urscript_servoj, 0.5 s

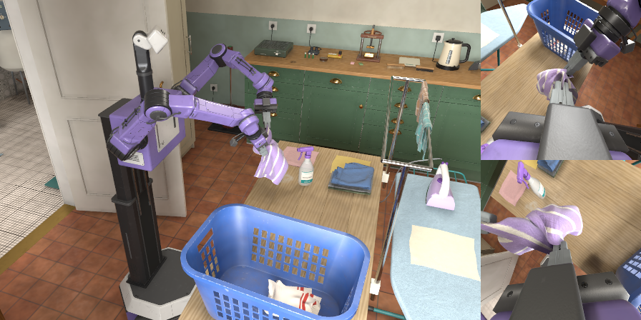R joints 141 9 37 87 0 -49 -2, 568 9 1179, 21 44 -87, 71 -68 -17, 2. L joints 145 44 42 102 -9 -45 -35, 555 101 1250, 32 -70 -64, -91 -41 -1, 2. Torso joints 841. Base. Camera 962 -1373 2032, -29 80 -53, 94 33 -1
servoj([2.4651, 0.1595, 0.6487, 1.5221, -0.0074, -0.8492, -0.0416]) # right
rq_move(250) # right
servoj([2.5337, 0.7713, 0.7256, 1.7881, -0.1627, -0.7803, -0.6120]) # left
rq_move(250) # left
set_torso([0.841])
set_base([0.000, 0.000, 0.0000])

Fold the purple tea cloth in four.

servoj([2.3950, 0.2974, 0.7218, 1.5997, -0.1089, -0.7184, -0.3235]) # right
rq_move(172) # right
servoj([2.5210, 0.7412, 0.7551, 1.6959, -0.0982, -0.9400, -0.5980]) # left
rq_move(255) # left
set_base([0.000, 0.000, 0.0001])
